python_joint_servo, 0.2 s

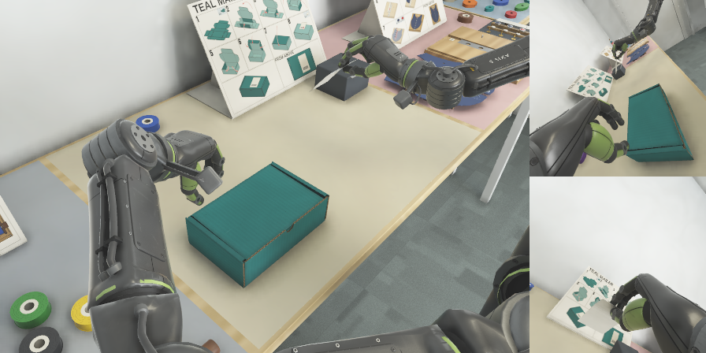R joints 110 64 -123 124 -13 -60 111, 576 -263 208, 82 -1 -58, 58 -2 82, 0, tips 15 42 123, 24 52 125, 6 53 125, -10 43 55, -22 42 51. L joints 102 59 -94 90 132 -58 -48, 515 204 185, 9 -23 -97, -33 91 -24, 27, tips 15 -24 125, 24 -66 125, 6 -67 125, -10 -41 66, -21 -39 59. Torso joints 301. Base. Camera 78 540 669, 52 -56 -65, -73 -69 2
right.servo_j([1.925, 1.125, -2.147, 2.161, -0.227, -1.051, 1.945])
right.gripper.move(0.000)
right.move_thumb(0.015, 0.042, 0.123)
right.move_index(0.024, 0.052, 0.125)
right.move_middle(0.006, 0.053, 0.125)
right.move_ring(-0.010, 0.043, 0.055)
right.move_little(-0.022, 0.042, 0.051)
left.servo_j([1.777, 1.030, -1.635, 1.564, 2.295, -1.012, -0.843])
left.gripper.move(0.027)
left.move_thumb(0.015, -0.024, 0.125)
left.move_index(0.024, -0.066, 0.125)
left.move_middle(0.006, -0.067, 0.125)
left.move_ring(-0.010, -0.041, 0.066)
left.move_little(-0.021, -0.039, 0.059)
torso.move(0.301)
base.move(0.000, 0.000, 0.000)

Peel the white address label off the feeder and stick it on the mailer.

right.servo_j([1.876, 0.953, -2.100, 2.241, -0.160, -1.299, 1.934])
right.move_thumb(0.016, 0.049, 0.120)
right.move_index(0.023, 0.047, 0.123)
right.move_middle(0.006, 0.049, 0.122)
right.move_ring(-0.010, 0.043, 0.056)
right.move_little(-0.021, 0.042, 0.051)
left.servo_j([1.766, 0.984, -1.648, 1.524, 2.284, -1.047, -0.878])
left.gripper.move(0.012)
left.move_thumb(0.015, -0.034, 0.123)
left.move_index(0.023, -0.063, 0.125)
left.move_middle(0.006, -0.064, 0.124)
left.move_ring(-0.010, -0.041, 0.065)
torso.move(0.302)
